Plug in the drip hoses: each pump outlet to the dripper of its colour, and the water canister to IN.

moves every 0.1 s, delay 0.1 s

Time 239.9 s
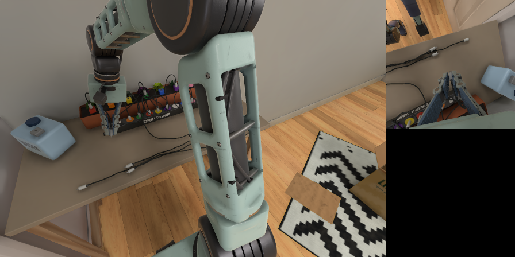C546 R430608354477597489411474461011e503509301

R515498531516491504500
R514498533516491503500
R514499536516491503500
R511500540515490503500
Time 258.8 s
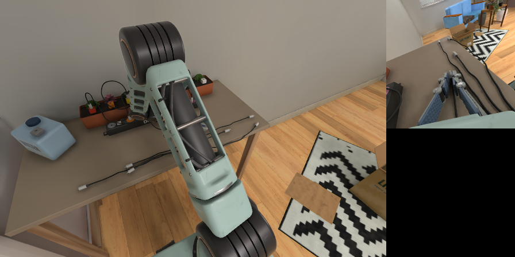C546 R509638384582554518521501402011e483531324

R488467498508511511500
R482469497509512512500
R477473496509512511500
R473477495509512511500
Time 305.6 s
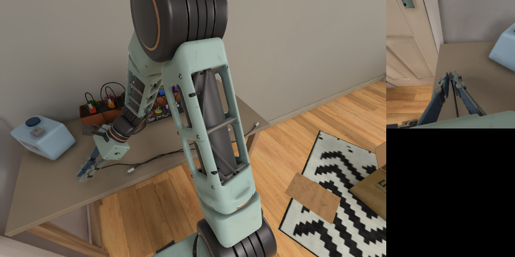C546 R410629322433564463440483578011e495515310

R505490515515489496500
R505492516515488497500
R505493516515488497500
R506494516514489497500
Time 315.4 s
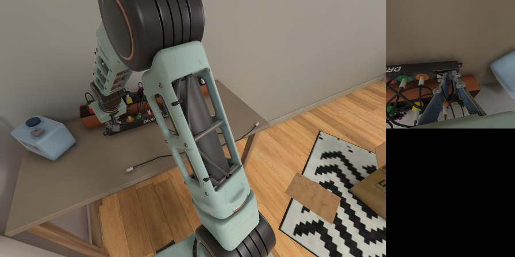C546 R414630381463585536428497431011e489516307

R500509500500499499500
hold
R500508500
R500504500
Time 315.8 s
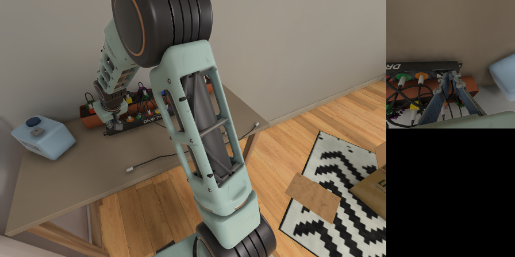C546 R414630382462585535430498429011e490516308

R499499500500500500510
R499499500500500500506
R499499500
hold
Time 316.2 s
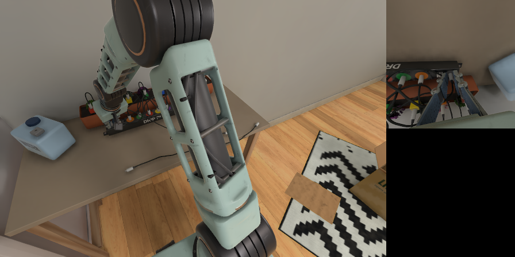C546 R414629381462585535430498429019e491515307

R499498500
R496489504
R493480507
R495485506
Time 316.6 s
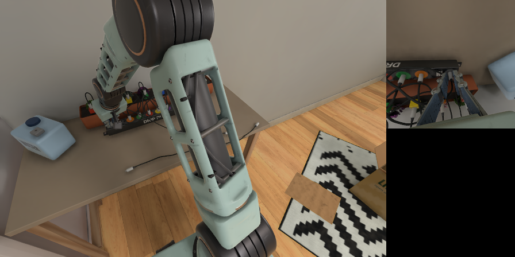C546 R413627382461585535430498429017e491515307

hold
hold
R500500499500500500483
hold
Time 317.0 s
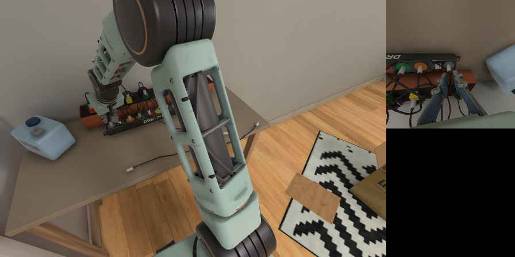C546 R412623383462585535430498429017e491515307

R500500500
hold
hold
R500502500
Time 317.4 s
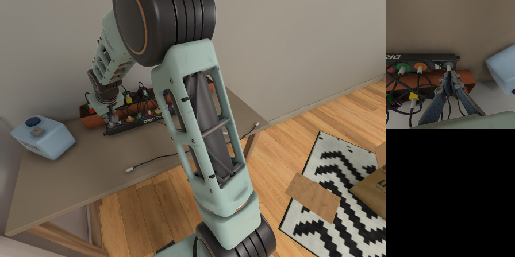C546 R412623383462585535430498428005e491515307

R500505500499500499500
R500507500
R500509499499501499500
R500510499499507499500
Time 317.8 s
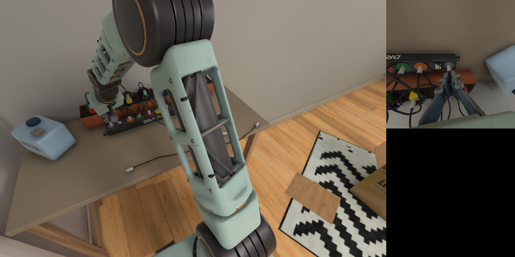C546 R411623384462586535430498428005e491515308

R500510499499513499500
R500510499499510499500
hold
hold
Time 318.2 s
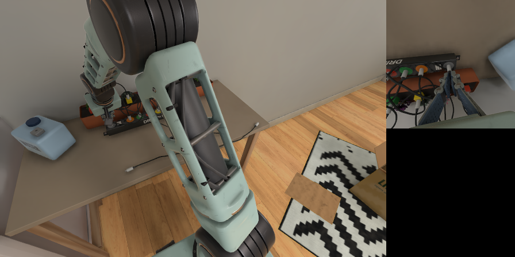C546 R411623384467586540421499438005e486515303

hold
hold
hold
hold
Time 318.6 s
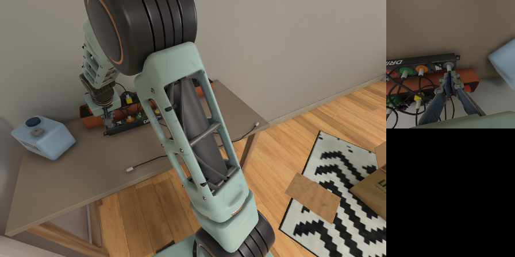C546 R411623384467586540421498438005e486515303

R500504499
R500499499
R499498500
R499498500
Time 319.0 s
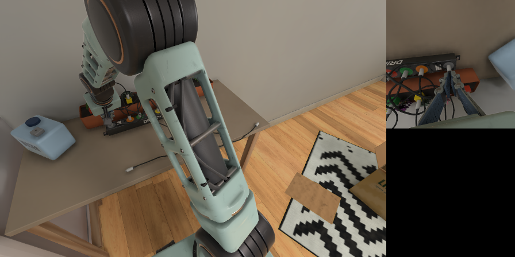C546 R412623383468586539421498438005e486515302

hold
hold
R500498500501500501518
hold
R500498500500500500500
